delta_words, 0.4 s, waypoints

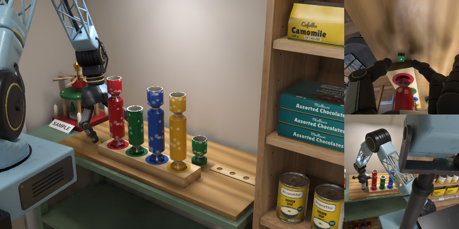R -241 652 1427, 11 98 -14, 82 -1 57, 47, tips 0 -37 176, 30 124 157, 0 34 178, -30 125 157. Camera 717, 0 38 93, 100 1 0

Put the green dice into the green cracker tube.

R down 16 near 1 tipaway 0 close 28t500512500i500500500m500487500r500499500
